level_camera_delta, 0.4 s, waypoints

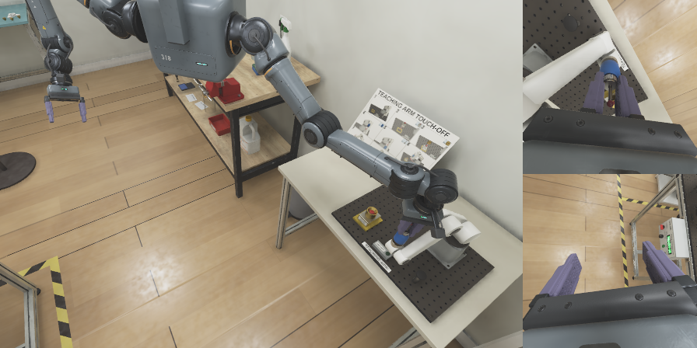R -730 662 875, 14 72 -68, -72 -40 -57, 94. L 455 729 441, 0 100 0, -97 0 24, 21. Base. Camera 1752, 1 74 67, 100 -2 0

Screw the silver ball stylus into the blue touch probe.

R500500500 L499500500500606501487
